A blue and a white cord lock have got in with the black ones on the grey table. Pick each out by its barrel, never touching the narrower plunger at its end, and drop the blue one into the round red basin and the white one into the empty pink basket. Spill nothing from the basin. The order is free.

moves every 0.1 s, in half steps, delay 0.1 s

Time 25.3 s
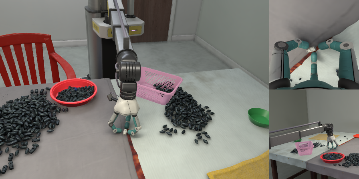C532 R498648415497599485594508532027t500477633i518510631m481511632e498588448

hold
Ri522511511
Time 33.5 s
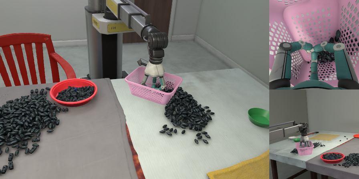C532 R529641482501600500594499533008t500486632i506504631m487508632e522580506

hold
Rt500501499i499499499m501498499
Rt500501500i499500500m500499500
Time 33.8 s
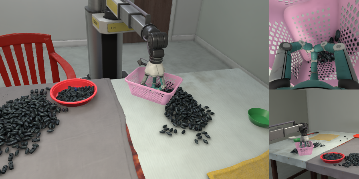C532 R529641482501600500594499533008t500486632i506504631m487508632e522579506

Rt500499500i501500500m499500500
Ri501501500m499501500
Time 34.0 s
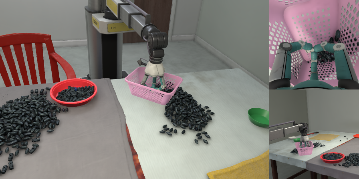C532 R529641482501600500594499533008t500486632i506504631m487508633e522579506

Rt500499500
Rt500498500i502501500m499501500
